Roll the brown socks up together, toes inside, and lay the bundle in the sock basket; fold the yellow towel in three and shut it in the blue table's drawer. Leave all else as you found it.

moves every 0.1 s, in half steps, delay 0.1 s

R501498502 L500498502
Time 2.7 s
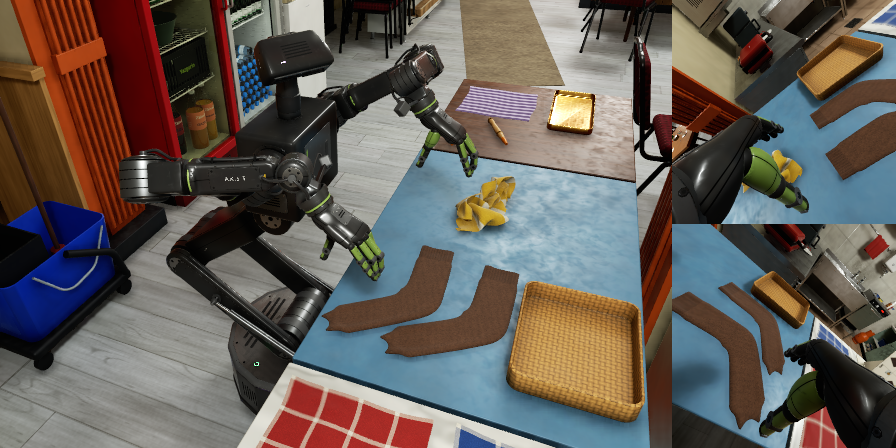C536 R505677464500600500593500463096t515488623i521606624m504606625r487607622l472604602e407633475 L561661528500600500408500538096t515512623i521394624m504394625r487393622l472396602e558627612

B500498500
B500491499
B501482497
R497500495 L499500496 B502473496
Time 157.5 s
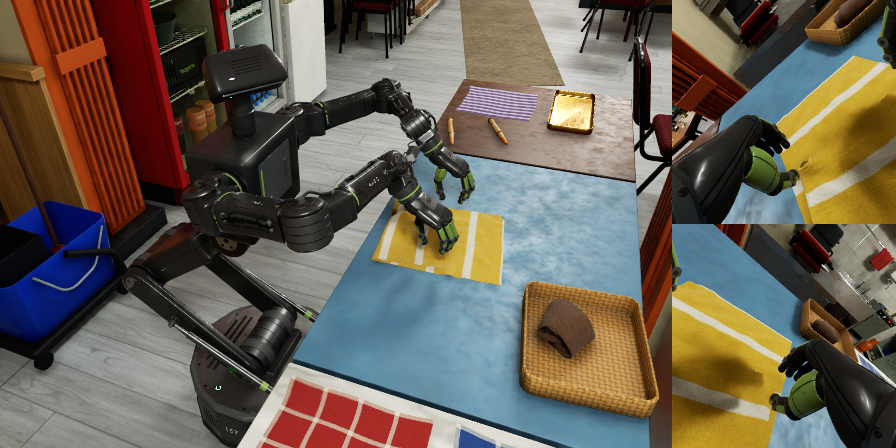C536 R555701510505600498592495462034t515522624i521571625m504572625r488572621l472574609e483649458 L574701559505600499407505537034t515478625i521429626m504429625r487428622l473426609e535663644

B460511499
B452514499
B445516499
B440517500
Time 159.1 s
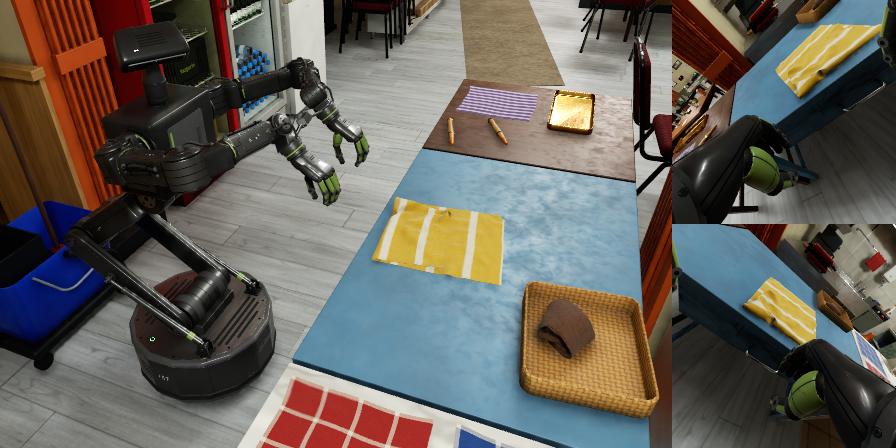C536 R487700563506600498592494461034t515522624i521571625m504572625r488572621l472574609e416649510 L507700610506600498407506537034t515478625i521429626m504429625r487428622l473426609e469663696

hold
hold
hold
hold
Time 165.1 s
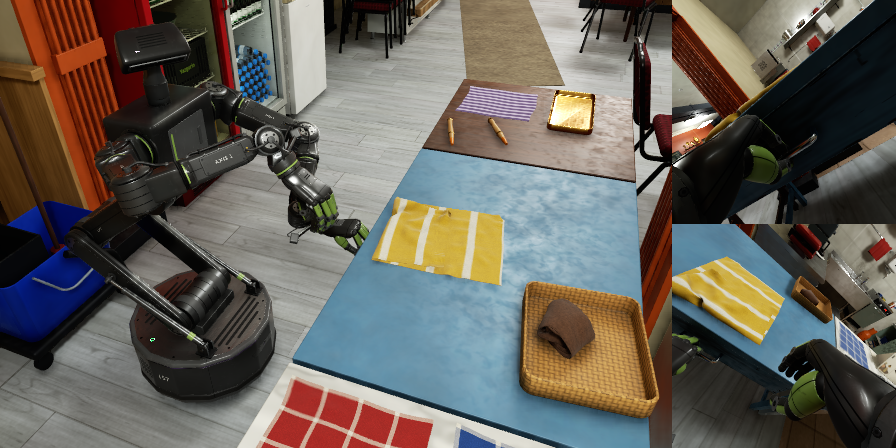C536 R486685515500600500592500462036t515521624i521572625m504572625r488572622l472575609e394650492 L515742549559577476429564529000t515459623i521450625m504453622r487452622l472445610e471696642

L479496509t506462477m500506497
L463496515m499506497
L445496521e501504513
L429496530e500506515
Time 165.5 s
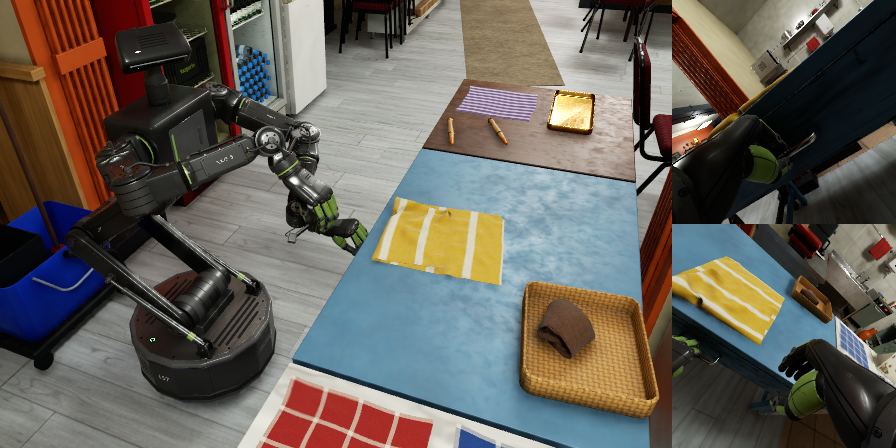C536 R486686514500600500592500462036t515521624i521572625m504572625r488572622l472575609e394650492 L513742550559577476429564529000t515458623i521449626m506453622r488452622l472445610e471697644

L417496533i497525487e500510516
L409496535e498516516
L406496536e495518511
L406496536e492520506
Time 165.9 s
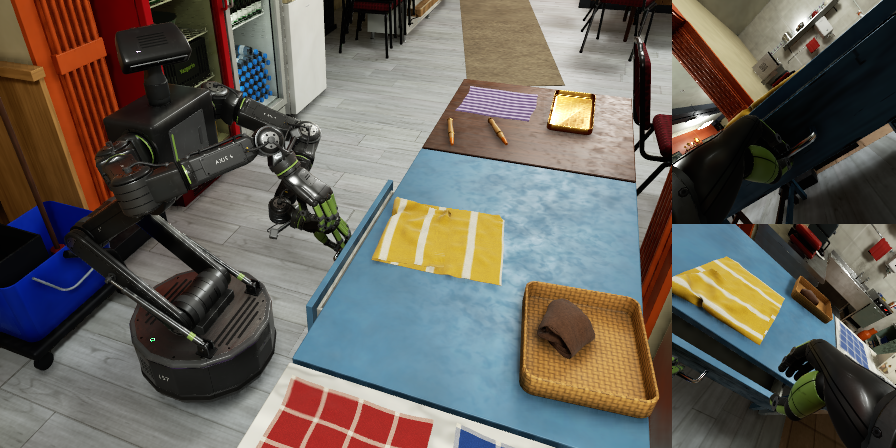C536 R486686515500600500592500462036t515521624i521572625m504572625r488572622l472575609e394650492 L499742556560577476429564529000t515458623i521449626m504454622r488452622l472444610e471698647

L406498536e491522502
L404498536e490524500
L404496536e487526495
L404498536e486526490
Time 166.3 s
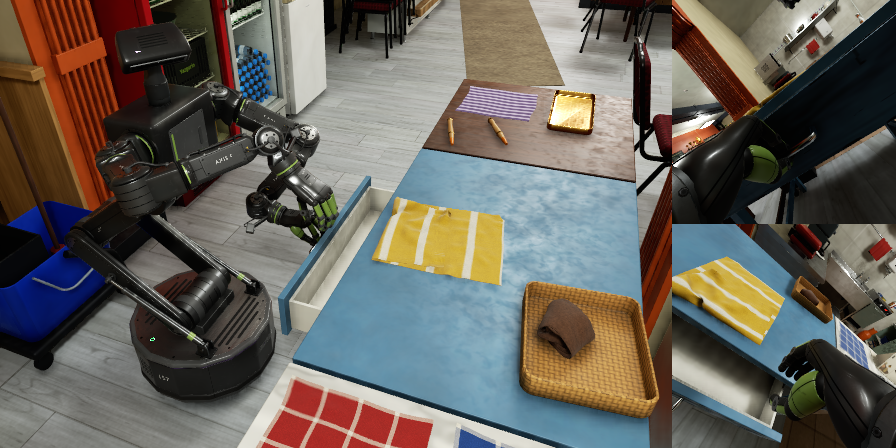C536 R486685515500600500592500462036t515521624i521572625m504572625r488572622l472575609e394650492 L481742564560576476429564529000t515458623i522449626m504454622r488452622l472444610e470702649

L404498536
L405498534500500500500t505463478m501506496e473548493
L410498531e463564501
L419498527e454572509
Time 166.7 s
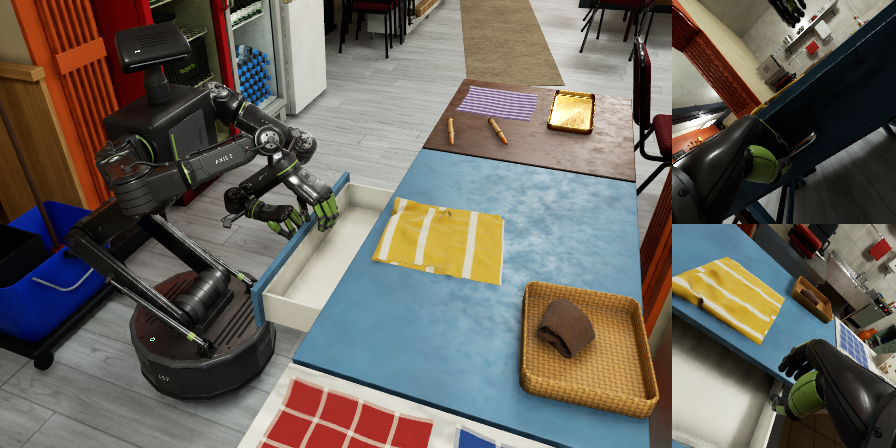C536 R486685515500600500592500462036t515521624i521572625m504572625r488572622l472575609e394649492 L464743571560576476430565529000t515457623i522449626m503454622r488452622l472444610e466708648

L431498522e450574518
L449498514e457558516
L463498509e469538509
Le483520502
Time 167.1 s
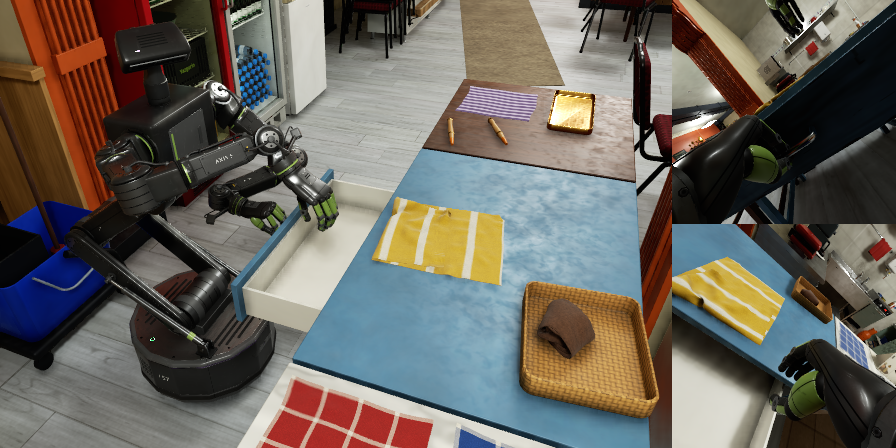C536 R486685515500600500592500462036t515521624i521572625m504572625r488572622l472575609e394649492 L453743575560576476430565529000t515457623i522449626m503454622r488452622l471444610e457722652

hold
hold
L498498501500500500500
hold
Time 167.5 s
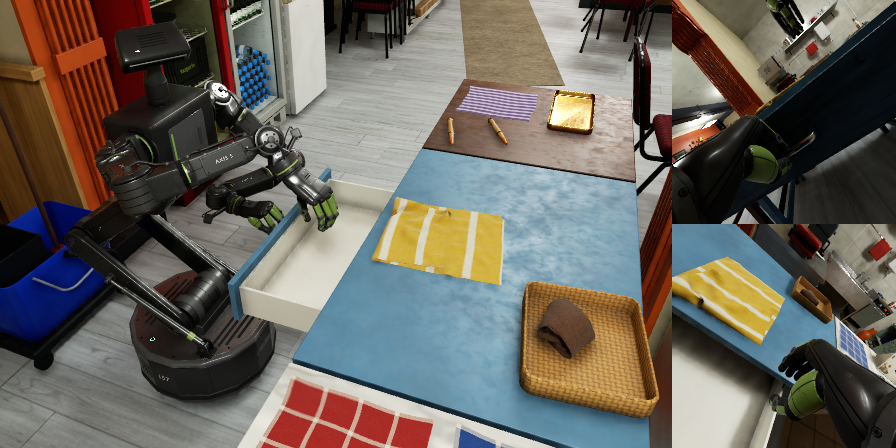C536 R486685515500600500592500462036t515521624i521572625m504572625r488572622l472575609e394650492 L451742576560576476430565529000t515457623i522449626m503454622r488452622l471445610e456723652

Lt506464479m502505498l503506498
hold
L500498502500500500500
hold
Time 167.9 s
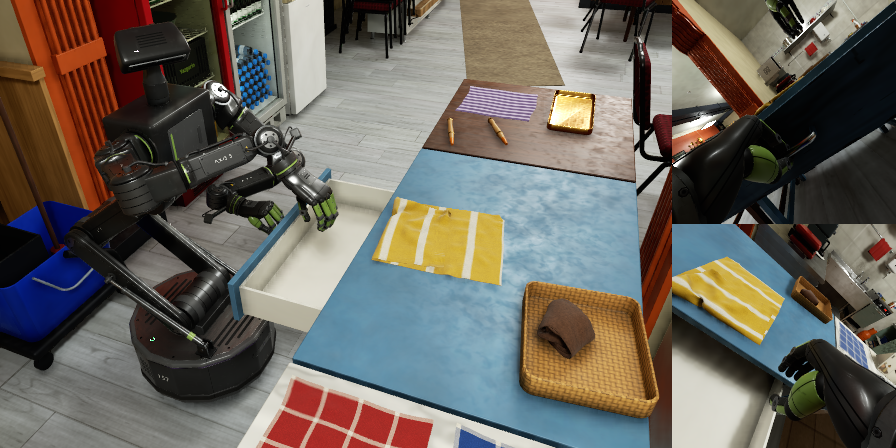C536 R486685515500600500592500462036t515521624i521572625m504572625r488572622l472575609e394650492 L451742576560576476430565530000t515458623i522450626m505455622r488453621l472445610e456723653

Li497524488m500505497r501505497l502505498
Lt505464478i497523488
L498498500t503474486i498517492m500503498r500503498l501503499
L490498500498498501500t500493497i500504499m499500500r500501500l500501500
L486498499t500503500i501497501m500498501r500499500l500498500e484518498
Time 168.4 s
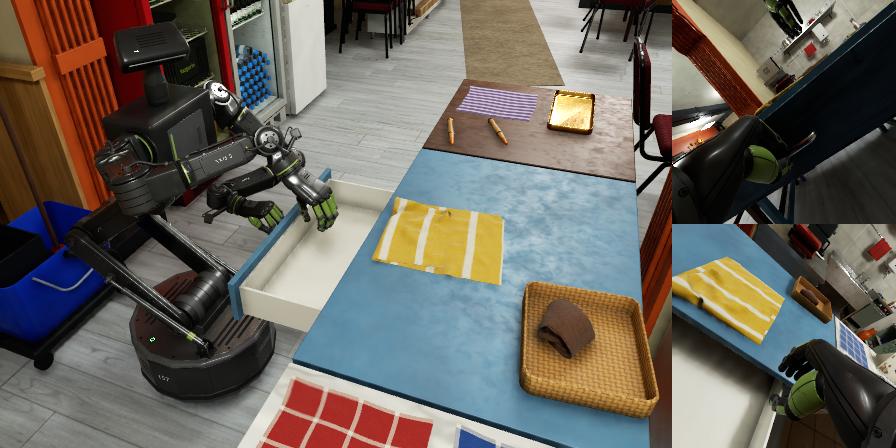C536 R486685515500600500592500462036t515521624i521572625m504572625r488572622l472575609e394650492 L451742576560576476430565531000t515458623i520450626m505455622r488453621l472446609e456723653

Lt500505500i502496501m500496501r500497500l501497500e481520503
L488498499498500501500t500507500i501494499m500494500r500495499l501495500
L492496500500500502500t499519501i500482498m500476503r501477499l501484499e486514507
L491490502499500504500i500478498m500478501r501475498l501484499e483518508
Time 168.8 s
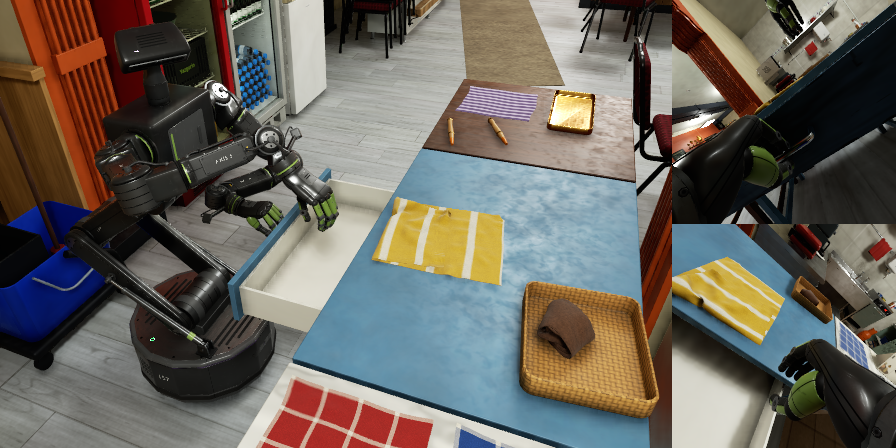C536 R486685515500600500593500462036t515521624i521572625m504572625r488572622l472575609e394650492 L450743576559577475429564529000t515462623i522444627m505450624r487447622l472441610e454726654

L486480507500500506500i499485499m500479500r501480498l501489499e480520507
L483470512504500509500i499496500m500493500r500494500l500495500e476522504
L486456521507500514500r499502501e471522507
L497442528508498518500i499502500m500502500l500499500e473524510
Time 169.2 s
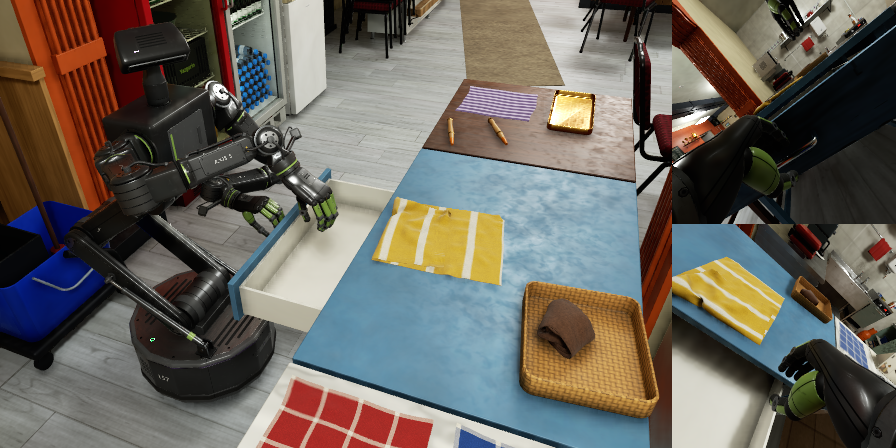C536 R486685515500600500592500462036t515521624i521572625m504572625r488572622l472575609e394650492 L447738577554581477425559531038t515479624i521426625m504426625r488424621l472425609e449730655

L515432537509498523500m500502500e460530511
L531426543510500525500i500501500e436544500
R505500503 L544428540510500525500e421546476
R511502505 L558434531511500521500e412536439
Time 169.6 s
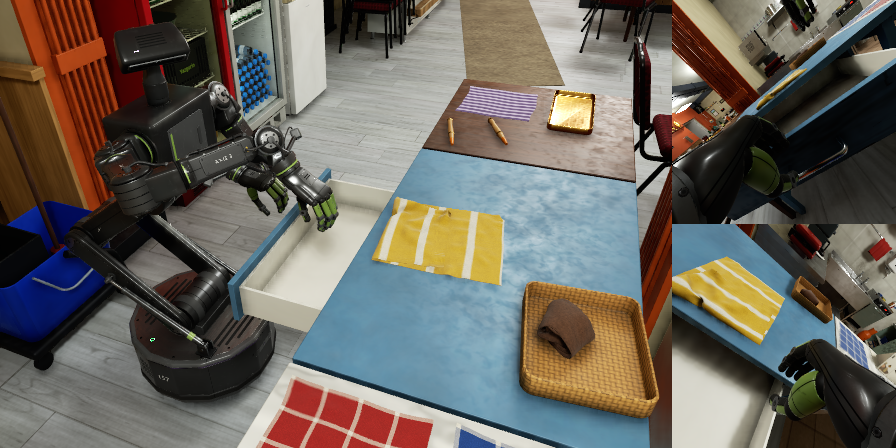C536 R486686515500600500592500462036t515521624i521572625m504572625r488572622l472575609e394650492 L451723586538591483416542534037t515479624i521427625m504428625r487427622l473425609e440737656

R521506507 L576448517510500517500e449512425
R529510507 L590462502507500514500e498488434
R537514509 L599466490505498512500e543468451
R538514512 L602468487505498512500e573452473
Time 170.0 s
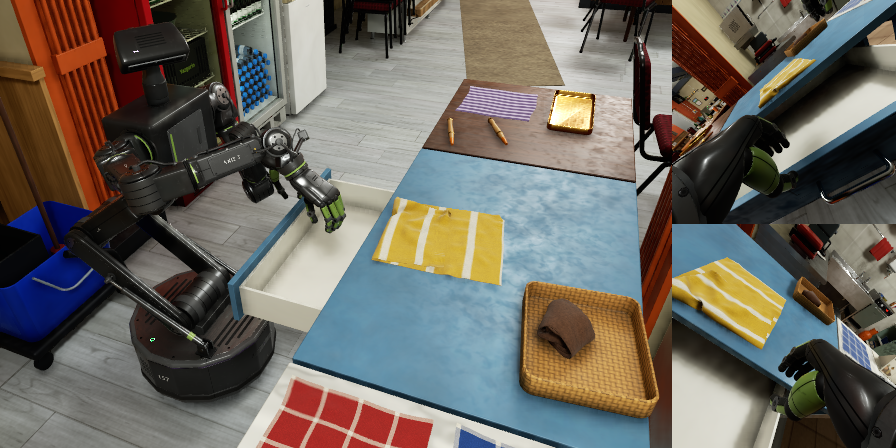C536 R491688516500600500592500462036t515521624i521572625m504572625r488572622l472575609e398650494 L467714588525596489411527537036t515479624i521428625m504428625r487427622l473425609e430740643

R538512512 L605466485504498509500e578446485
R538512512 L605466485504498509500e583440498
R536512511 L603468485504500509500e591430515
R536514511498500500500 L604468487504498509500e593420525
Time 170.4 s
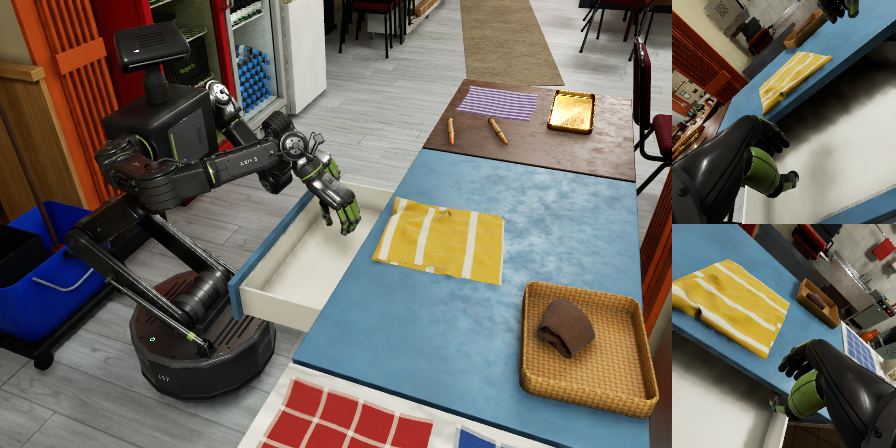C536 R500691518500600500593500462036t515521624i521572625m504572625r488572622l472575609e405651499 L489708585516598493409518538036t515479624i521428625m504428625r487427622l473425609e446729638

R536514511 L604468487503498511500e586412528
R536512511 L605468485503498511500e576406525
R537512509 L605468485504498509500e567400521
R537512509 L604468487504498509500e558394517
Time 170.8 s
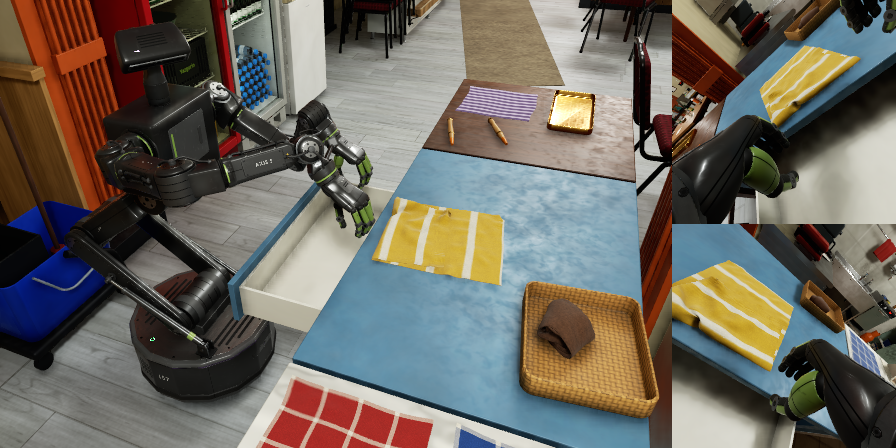C536 R509694520500600500593500462036t515521624i521572625m504572625r488572622l472575609e412653504 L511702581507600496408508538036t515479624i521428625m504428625r487427622l473425609e464711644

R540514506 L603476485504498509500e546392507
R541512500 L604484481502498507500e528404486
R543512492 L600494478e511424464
R543510486 L589506473500498500500e497438448
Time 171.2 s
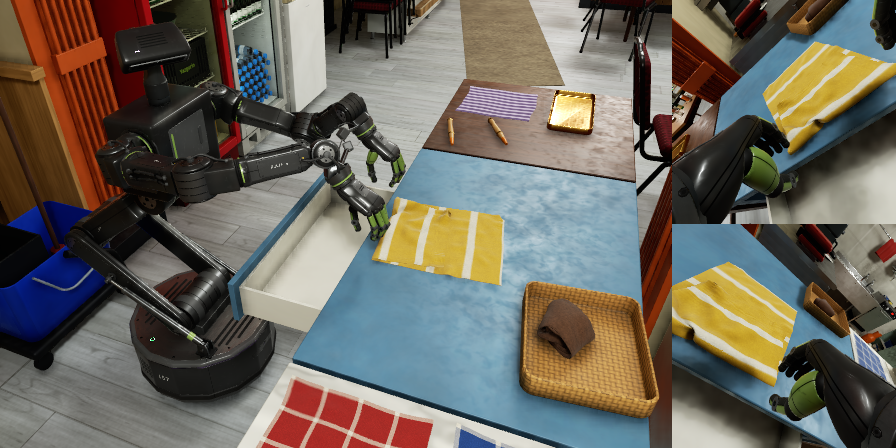C536 R518698521500600500593500462036t515521624i521572625m504572625r488572622l472575609e419656512 L532698577499600499408500539036t515479624i521428625m504428625r487427622l473425609e473689644

R534506486 L567508478e494446449
R521504491 L545506486
R507500496 L524500496
hold
